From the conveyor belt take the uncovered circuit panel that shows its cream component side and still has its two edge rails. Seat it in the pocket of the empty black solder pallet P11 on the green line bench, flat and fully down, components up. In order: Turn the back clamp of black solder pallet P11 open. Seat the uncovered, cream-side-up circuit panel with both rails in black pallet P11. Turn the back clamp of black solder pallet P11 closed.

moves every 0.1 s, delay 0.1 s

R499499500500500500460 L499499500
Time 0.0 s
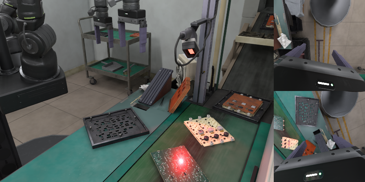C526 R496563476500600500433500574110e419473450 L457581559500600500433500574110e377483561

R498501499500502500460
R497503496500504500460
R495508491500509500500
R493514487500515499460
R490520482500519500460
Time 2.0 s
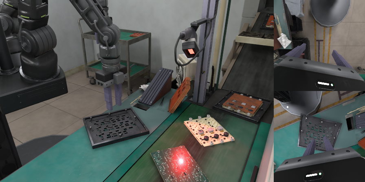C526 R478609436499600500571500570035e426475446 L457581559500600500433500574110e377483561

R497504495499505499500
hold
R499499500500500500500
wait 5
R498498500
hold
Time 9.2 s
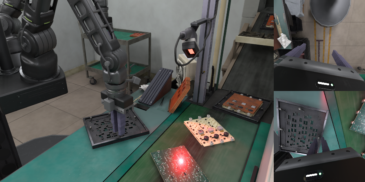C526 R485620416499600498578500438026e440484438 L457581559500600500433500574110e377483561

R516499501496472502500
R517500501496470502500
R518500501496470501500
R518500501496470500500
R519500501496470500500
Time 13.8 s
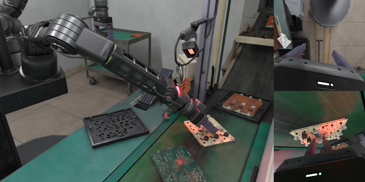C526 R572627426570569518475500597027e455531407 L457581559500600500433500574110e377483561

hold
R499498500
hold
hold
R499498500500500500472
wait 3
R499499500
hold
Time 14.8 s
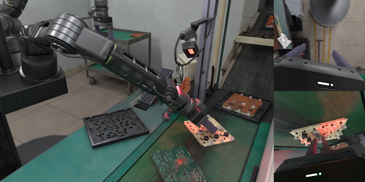C526 R572627426570569518475500597016e455531407 L457581559500600500433500574110e377483561

hold
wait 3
R497495499
R495490499
R495487499
R495488499
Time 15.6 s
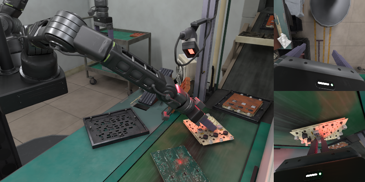C526 R570624426570569518475500597015e453528406 L457581559500600500433500574110e377483561

hold
R498497500
hold
hold
R493497497
R485495493500502500500
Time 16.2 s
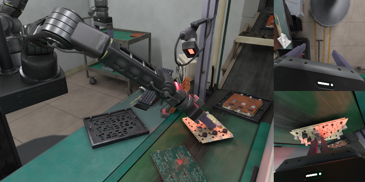C526 R569622425570569518475500597015e451527406 L457581559500600500433500574110e377483561

R474492487500503500500
R464491482500504500500
R457492479500505500500
R455494478500505500500
R454496477500505500500
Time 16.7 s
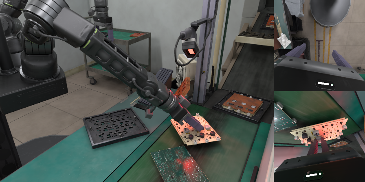C526 R551619416571569512482500598015e439513404 L457581559500600500433500574110e377483561

R453497477500505500500
R453498476500506500500e476480503
R454499476500506500500e489474514
R453499478500505500500e497473520
R453499477500505500500e499477520
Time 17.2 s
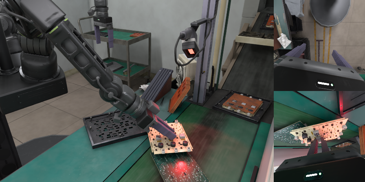C526 R525618404572569504493501600015e429500409 L457580559500600500433500574110e377483561

R453499476500506500500e499482517
R453499476500506500500e498487513
R453499477500505500500e499490510
R453500476500505500500e500493508
R454500476500506500500e501496505
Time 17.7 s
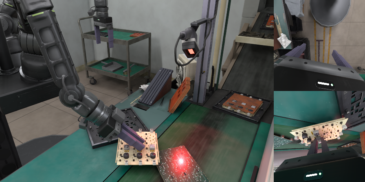C526 R499618391572569497504500600015e428492416 L457580559500600500433500574110e377483561

R453499477500506500500e501498503
R453499476500506500500e501500500
R455501477500506500500e502504496
R460503480499505500500e503507493
R467506484499504500500e504510491
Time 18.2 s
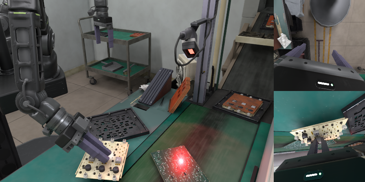C526 R474619378571569489515500599015e429493415 L457580559500600500433500574110e377483561

R479510489e506513490
R490513495e507514490
R496512498e507512492
R499510500e507509494
R499506500500501500500e506506497
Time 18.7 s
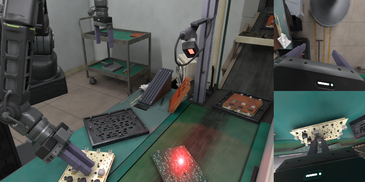C526 R466625374571569487518500598015e432500410 L457580559500600500433500574110e377483561

Re505503499
R499500501
hold
R500499500
hold
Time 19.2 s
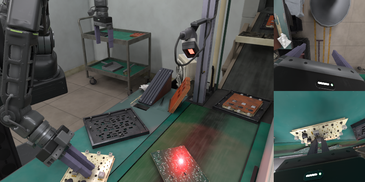C526 R466626374571569487518500598015e434501410 L457581559500600500433500574110e377483561

hold
hold
R499499500500500500511
hold
hold
hold
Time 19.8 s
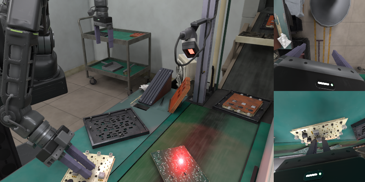C526 R466626374571569487518500598026e434501410 L457580559500600500433500574110e377483561

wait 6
R500500501
hold
hold
hold
R499494500
R499489500500500502500
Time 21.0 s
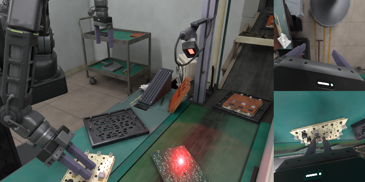C526 R466626374571569487518500598026e434500411 L457580559500600500433500574110e377483561

R499490501501500508500
R499493502503500516500
R499498502505500523500
R498502501506500527500
R497502499505500527500
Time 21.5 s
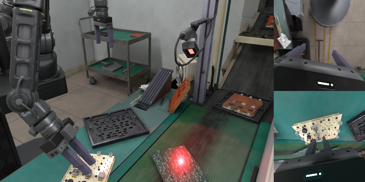C526 R466623375549587492518499598026e435490423 L457580559500600500433500574110e377483561

R497501498503500526500e518499516
R497500499503500524500
R497500501503500522500e527510511
R496500501503500517500
R498499501502500511500
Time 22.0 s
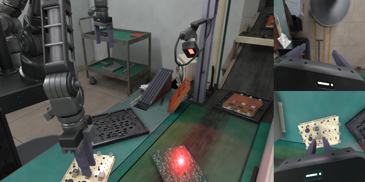C526 R465624375507600498517500598026e447492429 L457580559500600500433500574110e377483561

R498499500
R498500500500500502500
hold
hold
hold
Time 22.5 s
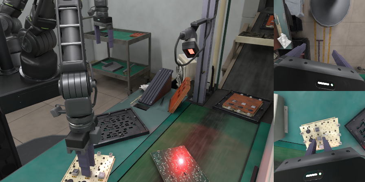C526 R464624374500600500518500598026e449493430 L457581559500600500433500574110e377483561

R499501501e505503502
R499502501e507505503
R499505500e507506500
R498507500e506506498
R498508500e505506497
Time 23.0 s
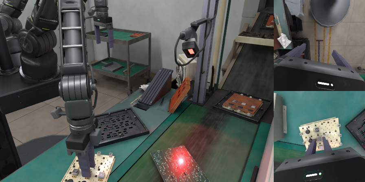C526 R464626374500600500518500598026e451495430 L457580559500600500433500574110e377483561

R498508500e504506497
R498505499500501499500e503505497
R499503499
R499501500500500500500
hold
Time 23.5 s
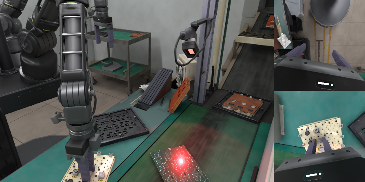C526 R463629374500600500518500598026e453497429 L457581559500600500433500574110e377483561

hold
R499499500500500500474
hold
hold
hold
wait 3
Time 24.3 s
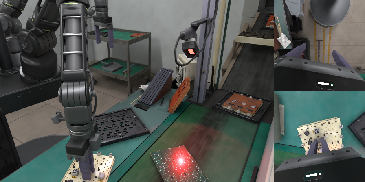C526 R463629374500600500518500598015e453498429 L457581559500600500433500574110e377483561

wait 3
R499496501
R499491501
R499485500
R499482500
R499484501
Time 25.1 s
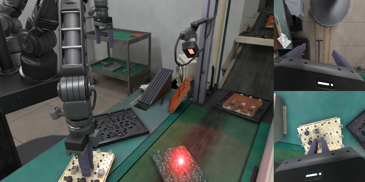C526 R463624374500600500518500598015e451494431 L457581559500600500433500574110e377483561

R499489500
R499495500
hold
hold
R502498513500506500500
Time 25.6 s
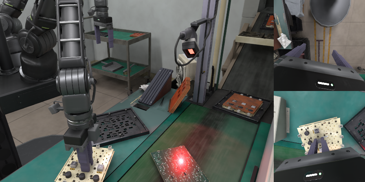C526 R463621374500600500518500598015e450493432 L457581559500600500433500574110e377483561

R505497528500514499500e499491516
R508497540500520499500e500488525
R509497549500524500500e499487529
R509497552500525501500
R510497552501525500500
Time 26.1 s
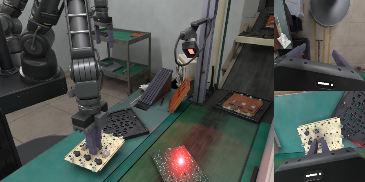C526 R468620397500600499554501584015e448485445 L457581559500600500433500574110e377483561

R510498551501525500500
R509498550501524500500e500493532
R509497550499524499500e507498549
R510497549498524498500e512506570
R509499541497520498500e513515573
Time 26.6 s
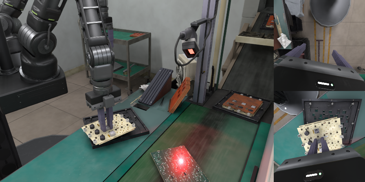C526 R474620424501600498587501549015e449483469 L457581559500600500433500574110e377483561

R507503530497514497500e511520563
R504506516498508498500e509517538
R501507505e507511513
R499505501e505505501
Re502501500
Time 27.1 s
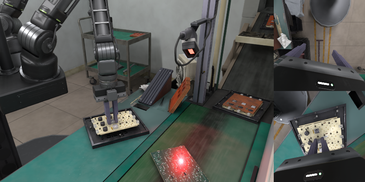C526 R476623432502600494593500537015e454491487 L457581559500600500433500574110e377483561

R499499500
hold
hold
R499501500500500499500e502502500
R499504499e505504500
R499505499e506506501
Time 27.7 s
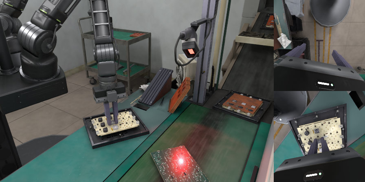C526 R476624432503600494593500537015e455492487 L457581559500600500433500574110e377483561

R500505500e506507502
R499503500e504505500
R499502500e503502498
R499502500e502501498
Re501501499
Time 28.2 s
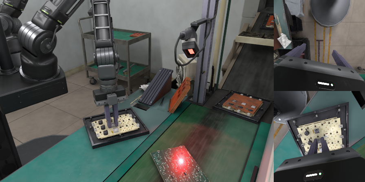C526 R476627432503600494593500537015e458494487 L457580559500600500433500574110e377483561

hold
hold
R499500501501499499500
R498500502
R498499503
R498499503500500500500
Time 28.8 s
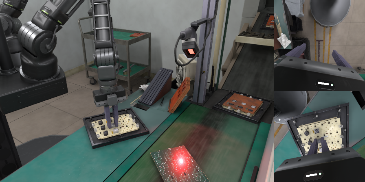C526 R476627432503600495593499538015e457493487 L457581559500600500433500574110e377483561

R498500502
R499500502501500500500
R499500501502500500500
R499500500502501500500
R499500500502501501500
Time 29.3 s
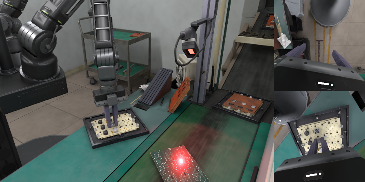C526 R476627433502600497593499537015e458494486 L457581559500600500433500574110e377483561

R499501500502500501500
R499501500502499500500
R499500499501500500500
R499500500501500500500
hold
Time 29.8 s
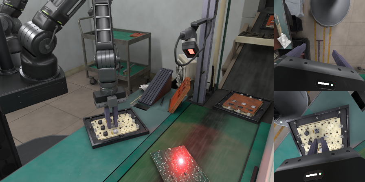C526 R476628433501600500593499537015e460494484 L457581559500600500433500574110e377483561

hold
R499499500500500500500
hold
hold
hold
R499499500500500500510
R499499500500500500508
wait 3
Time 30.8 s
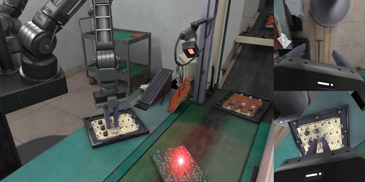C526 R476628433501600500593499537023e460494485 L457581559500600500433500574110e377483561

hold
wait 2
R499492501501500500500
R500485501
R504481499500500500500e493501518
R508480499499501500500e496508525
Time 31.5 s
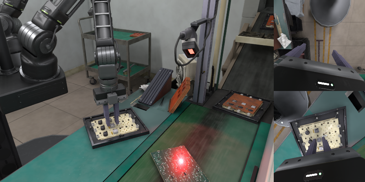C526 R477622433501600501593499537023e457494489 L457581559500600500433500574110e377483561

R507487499
R502495500
hold
hold
hold
R501500495500498500490
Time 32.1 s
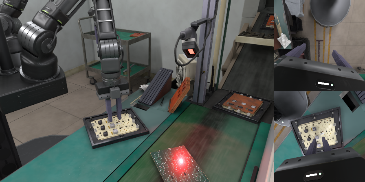C526 R478619433500600500593500536023e457495493 L457581559500600500433500574110e377483561

R504501488500496500500
R508503477500493500500
R511504469500491500500
R512505468500490500500
R511506472499491500500
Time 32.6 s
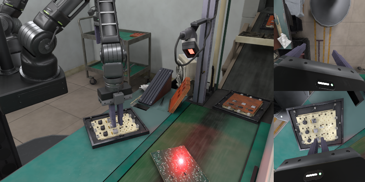C526 R483621422500600501588500547013e465499481 L457581559500600500433500574110e377483561

R506508483499495499500
R501509493500498499500
R500507498
R500504500
R499502500
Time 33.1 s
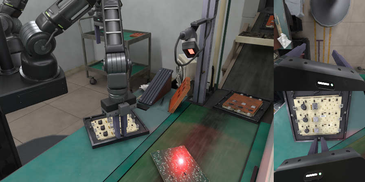C526 R485626415500600500585500553013e468502476 L457581559500600500433500574110e377483561

hold
hold
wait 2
R499498502
R498498503
hold
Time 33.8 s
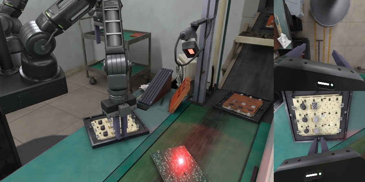C526 R485626416500600500585500553013e468502477 L457581559500600500433500574110e377483561

hold
hold
R499499500500500500486
hold
hold
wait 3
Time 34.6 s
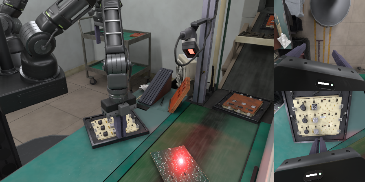C526 R485626416500600500585500553006e468502477 L457581559500600500433500574110e377483561

hold
hold
R499500500500494500500
R500500500500487500500
R500500501500481500500
R500500501500478499500e495492492
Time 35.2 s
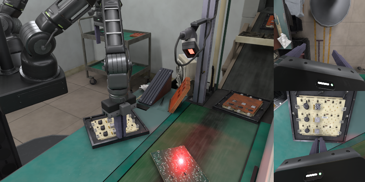C526 R485626416500600500574500567006e468501476 L457581559500600500433500574110e377483561

R500499501500476499500
R500499501500475500500
R500499501500475500500
R499499501500477500500e495492490
R499499501500481500500
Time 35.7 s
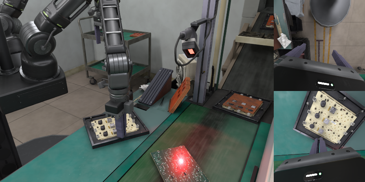C526 R486626417500600500536500593006e465497471 L457581559500600500433500574110e377483561

R499499501500485500500
R499499500500491499500
hold
R499499500500500500500
hold
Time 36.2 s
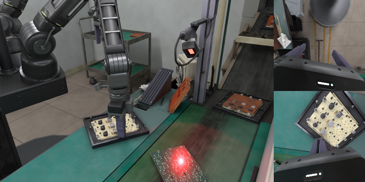C526 R486626417500600500522500597006e464495469 L457581559500600500433500574110e377483561

hold
R499499500500500500510
R499499500500500500507
hold
hold
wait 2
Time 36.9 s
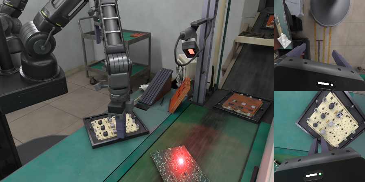C526 R486626417500600500522500597013e464495469 L457581559500600500433500574110e377483561

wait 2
R499493500
R498486501
R493477503
R488471506
R483470509
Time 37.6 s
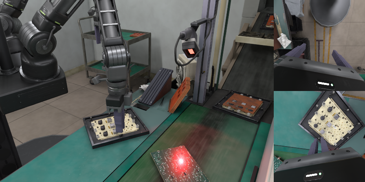C526 R483617418500600500522500597013e458490474 L457581559500600500433500574110e377483561

R481472509
R485479507
R490487505e489494509
R495494502
hold
